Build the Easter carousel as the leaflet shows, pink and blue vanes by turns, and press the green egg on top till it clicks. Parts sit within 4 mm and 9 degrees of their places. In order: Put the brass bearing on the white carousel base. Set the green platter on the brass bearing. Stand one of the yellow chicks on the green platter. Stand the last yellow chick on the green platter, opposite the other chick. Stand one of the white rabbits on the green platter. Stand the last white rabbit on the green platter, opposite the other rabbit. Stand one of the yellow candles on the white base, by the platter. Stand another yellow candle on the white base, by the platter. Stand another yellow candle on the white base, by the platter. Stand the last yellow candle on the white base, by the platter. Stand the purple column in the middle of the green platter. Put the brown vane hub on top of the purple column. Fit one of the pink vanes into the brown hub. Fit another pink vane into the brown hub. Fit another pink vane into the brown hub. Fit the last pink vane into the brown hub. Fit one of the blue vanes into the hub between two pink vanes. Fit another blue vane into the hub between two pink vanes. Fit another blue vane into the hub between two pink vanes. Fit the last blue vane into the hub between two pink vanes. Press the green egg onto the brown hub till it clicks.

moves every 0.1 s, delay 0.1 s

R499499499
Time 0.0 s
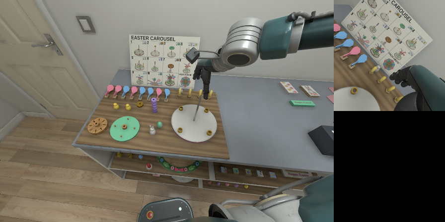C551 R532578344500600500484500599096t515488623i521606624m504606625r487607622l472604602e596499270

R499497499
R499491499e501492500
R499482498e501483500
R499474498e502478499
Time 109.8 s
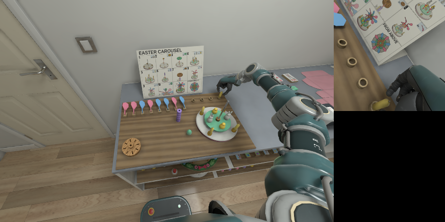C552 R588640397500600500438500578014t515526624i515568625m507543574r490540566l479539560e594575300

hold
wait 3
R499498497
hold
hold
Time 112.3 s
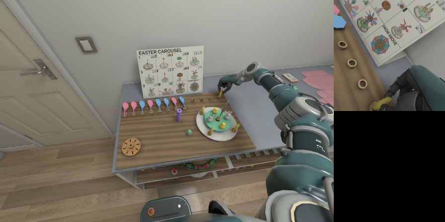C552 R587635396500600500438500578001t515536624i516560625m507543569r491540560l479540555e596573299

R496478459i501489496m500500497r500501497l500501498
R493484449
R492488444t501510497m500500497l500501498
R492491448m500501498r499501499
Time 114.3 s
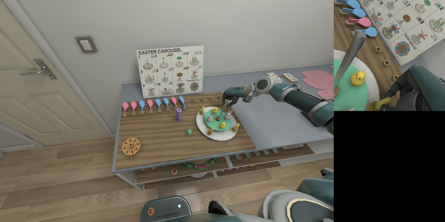C552 R584633366500600500438500578002t515536624i516559625m507545563r490543556l478542551e617563271

R499505499
R499503499
R499499499
hold
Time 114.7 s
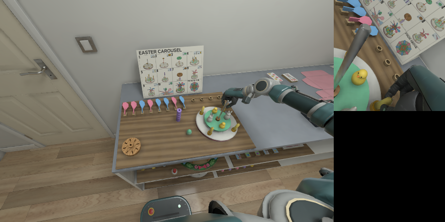C552 R584635366500600500438500578002t515535624i516559625m507545563r490543556l478542551e617564272

hold
hold
hold
hold
Ri502490497
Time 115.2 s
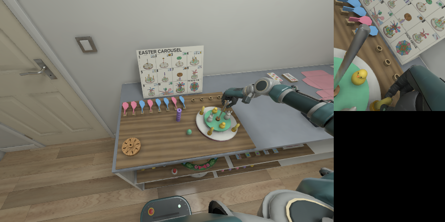C552 R584634366500600500438500578002t515535624i516559625m507545563r490543556l478542551e617564272

Rt501509497i501494498m500499500
Rt500496501i500508502m499496511r500500501
Rt500478503i501521503m498507541r500499502l501499501
Rt498461501i503536501m498541558r500498506l500499501
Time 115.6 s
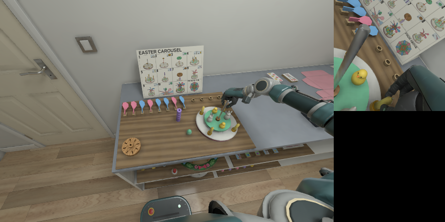C552 R584634366500600500438500578004t515534625i516564626m506541570r490543556l478542551e617564272

Rt500459497i507534498m499558547r500498508l500499504
Rm501546519l501498507
Rt501487497i504511497m502522502r500499504
Rm501513499r500500502
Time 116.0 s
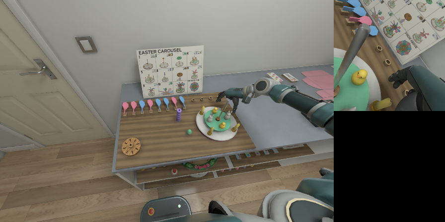C552 R584635366500600500438500578094t515490624i522602626m505596626r490541564l479540557e617564272

Ri501503499r500500501l500500502
Rl500500501
R499497499t500503501i500494501m500497500
R499486499t500508501i500488501m500490500
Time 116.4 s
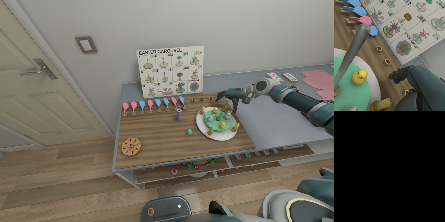C552 R584634366500600500438500578096t515488623i524604625m506605625r490540566l479539560e617564271

R497472499t500511501i500486501m500488500
R487463503500498500500t500511500i500488500m500488500
R475461509500497500500t500512500i500488500m500488500
R460463515500496500500t500513500i500489500m500488500
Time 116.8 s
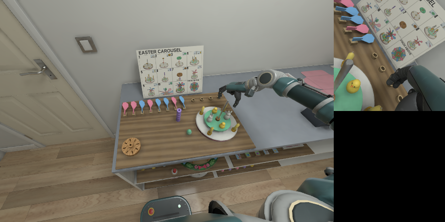C552 R579621368500600500436500577070t515502624i523586625m506589625r490540566l479539560e617562273

R450465518500495500500t500514500i500488500m500488500
R443472513500494500500t500512500i500494500m500488500
R440479504500493500500t500510500i500495500m500495500e485498526
R439492489500493500500t500503500i500497500m500495500
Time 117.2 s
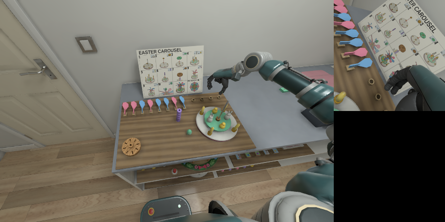C552 R557610373500600500430500571043t515518624i523576626m506575625r490540566l479539560e611562283

R441503477500493500500t500502500
R443513469500494500500t500501500i500498500
R446517466500494500500t500507499i500496499m500496499r500500498l500500498
R447519464500494501500t500501500i500499500m500499500r499500500l500499500
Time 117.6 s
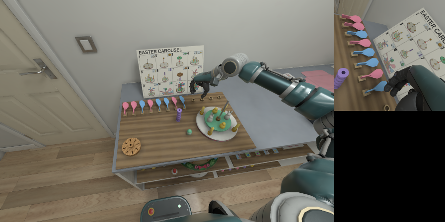C552 R534613362501600500424500565036t515521624i523572625m506572625r490540565l479539559e608564288

R450519465500494501500i500501500m500501500r500500501l500500501
R462520473500495500500l500500501e492507509
R476520483
R489514492
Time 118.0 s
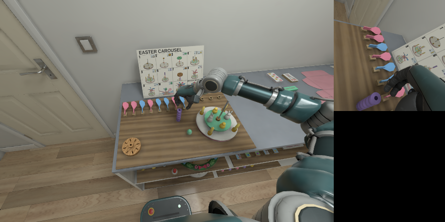C552 R519621352501600500420500560037t515521624i523573625m506573625r490540566l479539560e606566291

hold
hold
hold
R499499499
hold
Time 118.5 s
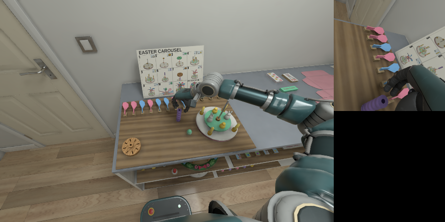C552 R518623351500600500420500560037t515521624i523573625m506573625r490540566l478539560e605568291

R499500500
hold
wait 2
R497508500
R495517502500499500500
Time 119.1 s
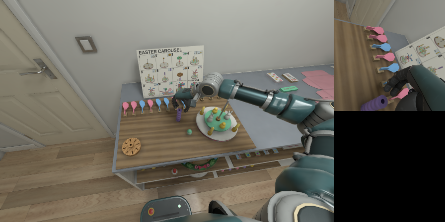C552 R517624351500600500420500560037t515521624i523573625m506573625r490540566l478539560e605568292

R495521502
R497518500
R499511498
hold
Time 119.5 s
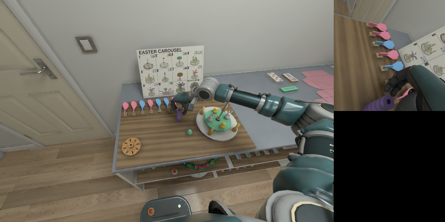C552 R516632352500600500419500559037t515521624i523573625m506573625r490540566l478539560e603571293

hold
hold
Rt500503500i500498500m500497500
Rt500505500i500495500m500495500
Rt500505500
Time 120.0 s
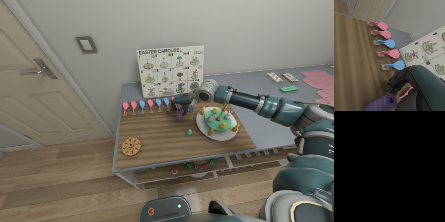C552 R516632352500600500419500559034t515522624i523572625m506571625r490540566l478539560e603571293

Rt500504500i500495500m500495500
Rt500504500i500495500m500495500
Rt500504500i500495500m500495500
Rt500504500i500495500m500495500
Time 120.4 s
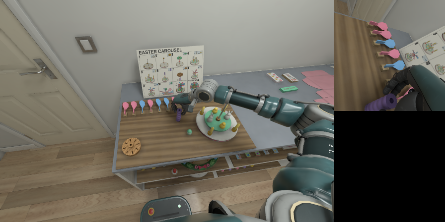C552 R516632352500600500419500559022t515528624i523565625m506565625r490540566l478539560e603571293

Rt500504500i500495500m500495500
Rt500501500i500499500m501500500
Rt500506498i500498499m500499499r500500499
Rt501511497i499496498m500497498r500500497l501500497
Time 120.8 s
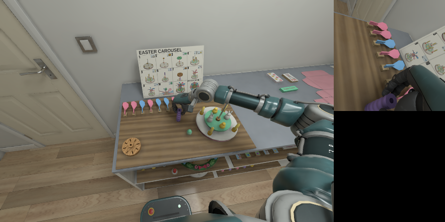C552 R516632352500600500419500559019t515528625i524562626m506562626r490540566l478539560e603571293

Rt501514496i499494498m500494497
R499497499t501512496r500500497
R499483499t501512497i499493498m500494498r500500497l501500497
R500467499r500500497
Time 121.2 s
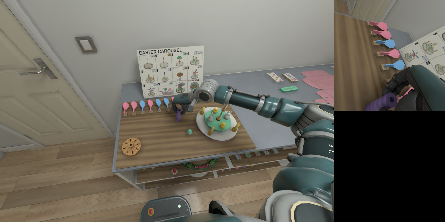C552 R516631352500600500419500559017t515531624i524562625m507562625r490540563l479539557e603570293

R507458499r500500497
R516456498500501500500r500500497l500500498
R527456498e516481483
R535456498e518479479
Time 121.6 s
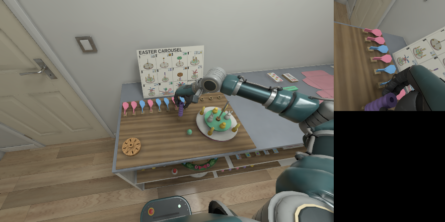C552 R521614352500600500420500559017t515530624i524562625m507562625r491540559l479539554e608564288

R539455498r499501498l500501499
R540455497499501500500
R542457498
R545461498t502512496r500501499l500501499
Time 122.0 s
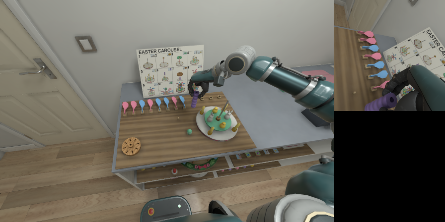C552 R538595351500600500420500560017t515530624i524562625m507562625r490541557l479540552e614557279

R549466498500501500500
R551470497
R553475497t501512497r500501499l500501499
R551479497500501499500
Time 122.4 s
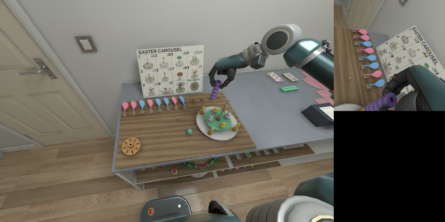C552 R558582351499600500421499561017t516530624i524562625m507562625r490541557l478541551e619554269

R539491498
R524503498
R510506499
hold
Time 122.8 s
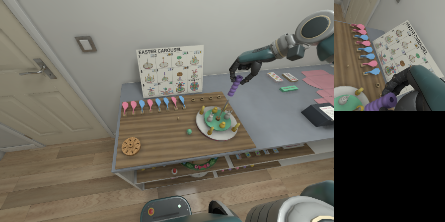C552 R573580351500600500421500562017t516530624i524562625m507562625r490542556l478542551e620554265

hold
hold
R499500498
R498500497
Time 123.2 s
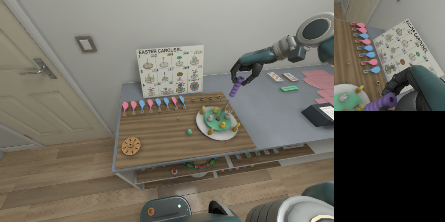C552 R573580351500600500421500562017t516530624i524562625m507562625r490542556l478542551e620554264

R492501490
R487503484
R489505487
R495505494
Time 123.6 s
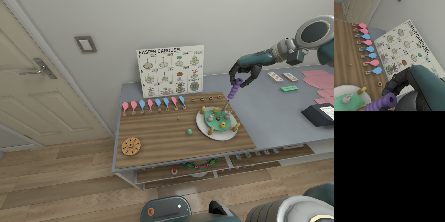C552 R570581347501600500421500562017t516530624i524562625m507562625r490542556l478542551e621554261

R499504499
hold
hold
hold
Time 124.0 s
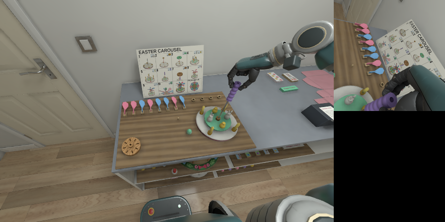C552 R570583347500600500421500562017t516530624i524562625m507562625r490542556l478542551e621554261

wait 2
R498499499
R498500499
R498502499
R499504499
R499505498
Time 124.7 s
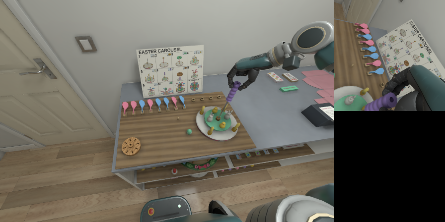C552 R570583347500600500421500562017t516530624i524562625m507562625r490542556l478542551e621554261

R499504498
hold
R499500499
hold
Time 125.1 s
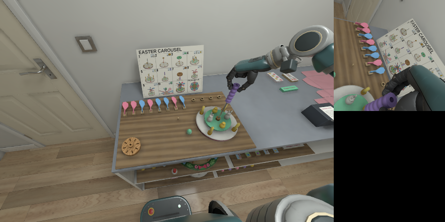C552 R570585347500600500421500562017t516530624i524562625m507562625r490542556l478542551e621554261

hold
R499512499
R499525499
R499534499
R499536499
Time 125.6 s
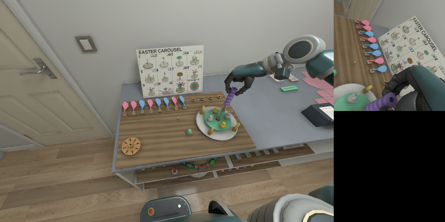C552 R570592347500600500421500562017t516530624i524562625m507562625r490542556l478542551e622554260

R499537499
R499537499
R499537499
R499535499
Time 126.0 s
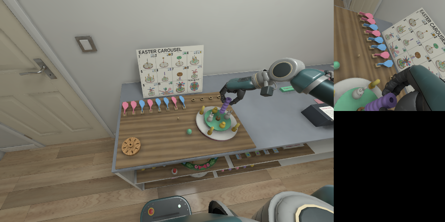C552 R570609347500600500421500562017t516530624i524562625m507561625r490542556l478542551e622556259

R500528499
R499519499
R499509499
hold
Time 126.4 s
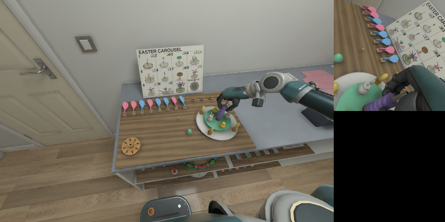C552 R570618347500600500421500562017t516530624i524562625m507561625r490542556l478542551e622557260

hold
Rt500507498i500497499m500498499
Rt500499500i500499500m500499500
Ri500501500m500501500
Rt500499500i500502500m500502500
Rt500499500i500503500m500503500
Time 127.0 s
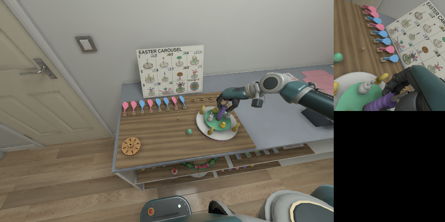C552 R570618347500600500421500562019t516528624i524563625m507562625r490542556l478542551e622557260

Rt500497500i500503500m500503500
Rt500493500i500508500m500509500r500500503l500499503
Rt500494500r500499503
Rr500498507l501498506
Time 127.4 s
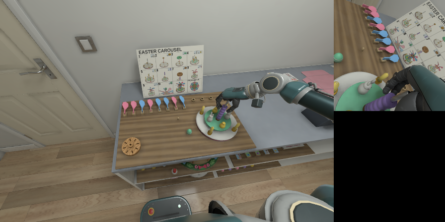C552 R570618347500600500421500562033t515522624i524571625m507570625r490542558l478541553e622557260

Rr500499505l500499503
R500493501r500500504l500500503
R503483504r500500502l500500502
R503470504r500500502
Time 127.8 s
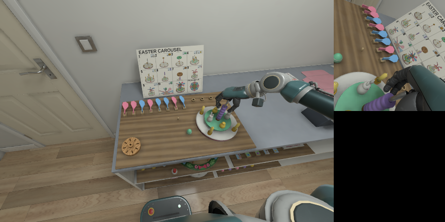C552 R571615348500600500421500562036t515521624i524572625m507572625r490541564l478540557e622557260

R501457502r500500502e500493499
R495448498l501500501
R488444495
R474459490500499500500
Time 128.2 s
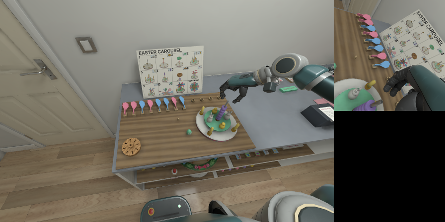C552 R569597348500600500421500562036t515521624i524572625m507572625r490541566l479540559e622555260

R456486485500498500500l500499501
R444510481499497500500
R440520480
R441522480500498500500e494504519
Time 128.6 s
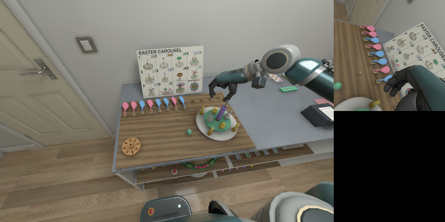C552 R549597341500600500420501559036t515521624i524572625m507572625r490541566l479539560e620557266

R442522479500497500500e492503523
R442521479
R441522480500498501500
R441523480500497501500
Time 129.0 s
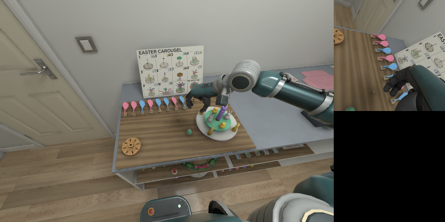C552 R525606333500600499418501557036t515521624i524572625m507572625r490541566l479539560e615559278

R441522479501497500500
R442522479501498500500
R442522479500498500500
R442522480500498500500e461521539
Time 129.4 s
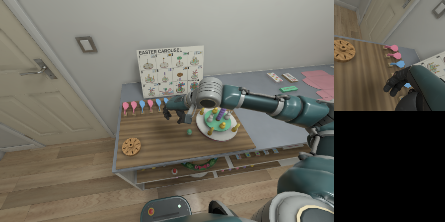C552 R502615325500600500416500554036t515521624i524572625m507572625r490541566l479539560e602567295

R442522480500497500500e455521537
R442522480e451524533
R442522479501498500500e447527528
R442522479501498500500e445525524
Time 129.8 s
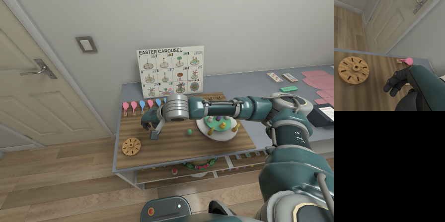C552 R481623318500600499414501551036t515521624i524572625m507572625r490541566l479539560e587575306

R443522479501497501500
R452522483
R467523488500499500500
R483519493500499500500
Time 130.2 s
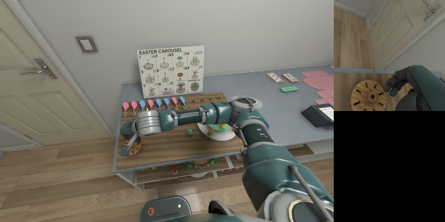C552 R459634310500600500413501549036t515521624i524572625m507572625r490541566l479539560e562587314

R493509497
hold
hold
hold
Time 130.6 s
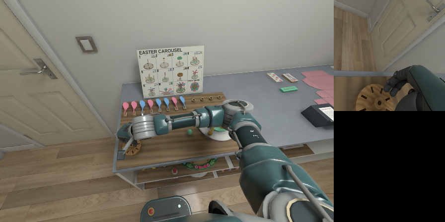C552 R457636310500600500412500548036t515521624i524572625m507572625r490541566l479539560e560589314

R497508499
R496516499
R497520499
R498518499
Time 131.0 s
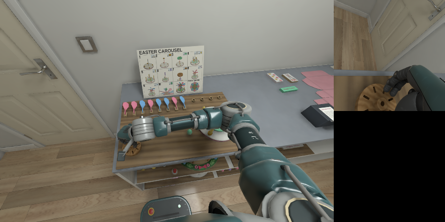C552 R456641310500600500412500548036t515521624i524572625m507572625r490541566l479539560e560591313

R499511499
hold
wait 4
R500501499i499500500
hold
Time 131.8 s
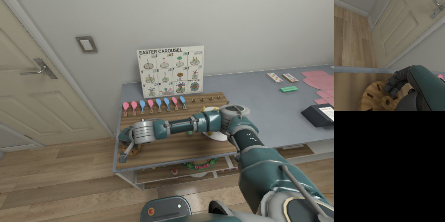C552 R456645310500600500412500548036t515521624i523572625m507572625r490541566l479539560e560593312

hold
Rt499505500i500495500m500496500
hold
Rm500496500
Rt500505500i500495500m500496500
Rt500505500i500495500m500496500
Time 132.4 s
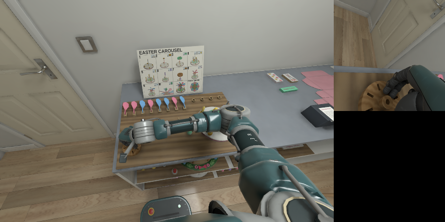C552 R456644310500600500412500548028t515524625i523567625m507568625r490541566l479539560e560593312

Rt500506500i500495500m500496500
Rt500506499i500495500m500496500
Rt500507499i500497500m500496500
Ri500501500m500495500
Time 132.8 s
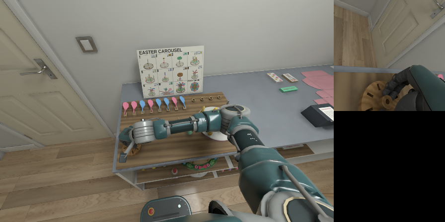C552 R456644310500600500412500548020t515528625i524563626m507564625r490541566l479539560e560593312

Rt500503499i500498499m500500499
Rt501508498i499495499m499498499r500500499l500501499
Rt501512497i499492498m499495498r500500497l501500497
R499495499t501513496m500494498l501501497
R499486499t501514496i499493498r500500497
R505475501i499493498m500494498r500500497l501500498e506484506
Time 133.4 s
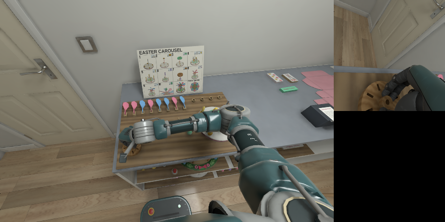C552 R456643310500600500412500548016t515530624i524561625m506562625r490540563l479540557e560592312

R517468504500501500500l500500498e518476506
R532466509500502500500r500500497l500500498
R545469513500502500500
R552471516500502500500r500501497l500501498
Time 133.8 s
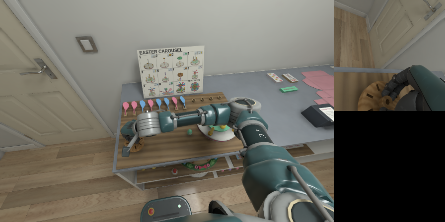C552 R466631313500600500413500550016t515530624i524561626m507562625r490540560l479540554e573582312

R554473516500502500500
R554473516500502499500
R553473516500502499500r499501498l500501498
R553473516500502500500e548469465
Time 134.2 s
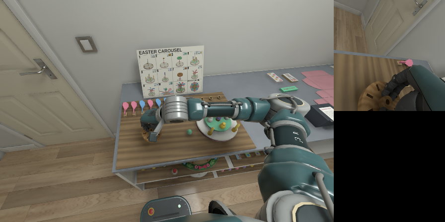C552 R485621319500600500414500552016t515530624i524561626m506562625r490541558l479541553e589574305

R554473516500503500500e544471461
R554472516
R554473516499502499500
R554473517499502499500
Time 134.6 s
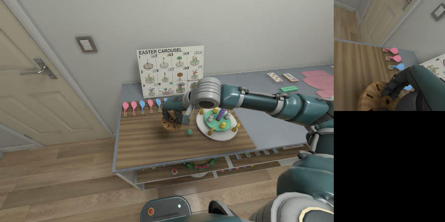C552 R508610326500600501416499555016t515530624i524561626m506562625r490542556l478542551e607563289

R554473517500503500500
R554472516
R554473515500502500500
R554474516500502499500
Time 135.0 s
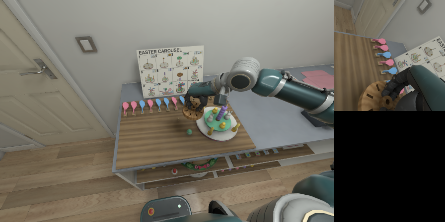C552 R531598334500600500418499557016t515530624i524561626m506562625r490542556l478542551e617557273

R555477517500503499500
R556484517
R557494517500502500500
R549505514500502500500
